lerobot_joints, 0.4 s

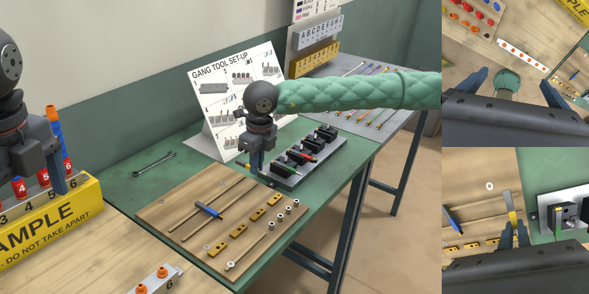R joints 54 85 -56 115 -94 89 46, 607 -572 942, 0 0 -100, -30 -96 0, 11. L joints 107 28 -88 98 -74 98 -109, 744 6 1207, 0 0 -100, 0 -100 0, 110. Torso joints 643. Camera 350 268 1559, 33 -78 -53, -92 -40 0
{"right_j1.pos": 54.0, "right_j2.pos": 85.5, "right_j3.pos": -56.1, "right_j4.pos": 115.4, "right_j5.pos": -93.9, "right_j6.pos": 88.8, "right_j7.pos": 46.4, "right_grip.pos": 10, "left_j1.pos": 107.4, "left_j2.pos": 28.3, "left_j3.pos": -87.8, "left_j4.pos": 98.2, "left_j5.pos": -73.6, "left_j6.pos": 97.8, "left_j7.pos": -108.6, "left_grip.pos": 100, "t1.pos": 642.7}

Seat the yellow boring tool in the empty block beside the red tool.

{"right_j1.pos": 52.9, "right_j2.pos": 96.6, "right_j3.pos": -57.6, "right_j4.pos": 115.0, "right_j5.pos": -89.4, "right_j6.pos": 82.7, "right_j7.pos": 36.9, "right_grip.pos": 7, "left_j1.pos": 107.5, "left_j2.pos": 28.2, "left_j3.pos": -87.8, "left_j4.pos": 98.1, "left_j5.pos": -73.5, "left_j6.pos": 97.9, "left_j7.pos": -108.6, "left_grip.pos": 100, "t1.pos": 641.6}
